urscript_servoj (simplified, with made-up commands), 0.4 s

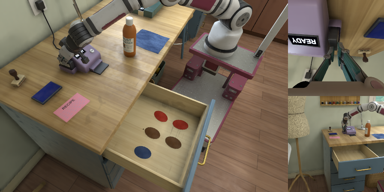R joints 33 63 -2 56 135 -43 -106, 859 -544 288, 6 -65 -76, 98 18 -8, 9. Torso joints 411. Camera 1197 125 856, -53 -33 -78, -59 81 5
servoj([0.5716, 1.1037, -0.0403, 0.9713, 2.3522, -0.7493, -1.8562])
rq_move(235)
set_torso([0.411])

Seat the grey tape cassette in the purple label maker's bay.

servoj([0.5325, 1.0196, -0.0557, 1.0673, 2.3878, -0.7587, -1.8483])
rq_move(229)
